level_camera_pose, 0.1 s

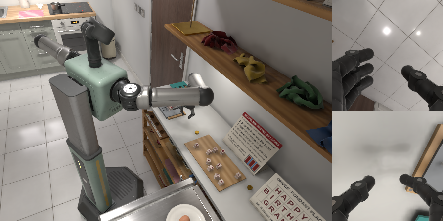R 206 1003 1116, -4 100 3, -76 -6 65, 35, tips 0 -27 145, 23 100 131, 0 25 146, -23 95 135. L -727 1110 1555, -1 100 -1, -87 0 49, 40, tips 0 29 145, 23 -28 147, 0 -28 147, -23 -28 147. Base. Camera 1104, 4 66 75, 100 -6 0
R552751529496600503424494565035t500500500i500500500m500500500r500500500 L318777639499600499413500549040t500500500i500500500m500500500r500500500 B500500500

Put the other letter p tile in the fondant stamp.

R558751515497600505448494585035i500503496r500504497 Li500501500m500501500r500501500
